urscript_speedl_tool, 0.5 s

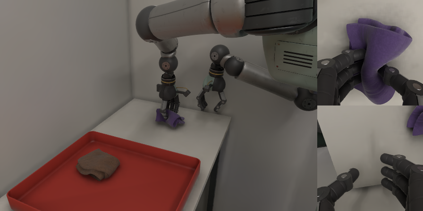R 225 479 1004, -6 100 5, -89 -8 45, 35, tips 0 -27 145, 23 25 147, 0 25 146, -23 25 146. L 43 516 1005, 2 100 4, -50 4 -87, 20, tips 0 20 144, 23 -15 146, 0 -17 146, -23 -15 146. Base. Camera 1357, 0 43 90, 100 0 0

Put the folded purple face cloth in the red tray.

speedl(in_tool([0.000, 0.000, 0.000, 0.00, 0.00, 0.00]), a=5) # right
rq_move(184) # right
set_thumb([0.000, 0.000, 0.000]) # right
set_index([0.000, 0.000, 0.000]) # right
set_middle([0.000, 0.000, 0.000]) # right
set_ring([0.000, 0.000, 0.000]) # right
speedl(in_tool([0.034, 0.090, -0.122, -0.03, 0.00, -0.01]), a=5) # left
rq_move(245) # left
set_thumb([0.000, 0.000, 0.000]) # left
set_index([0.000, 0.000, 0.000]) # left
set_middle([0.000, 0.000, 0.000]) # left
set_ring([0.000, 0.000, 0.000]) # left
set_base([0.000, 0.000, 0.000])
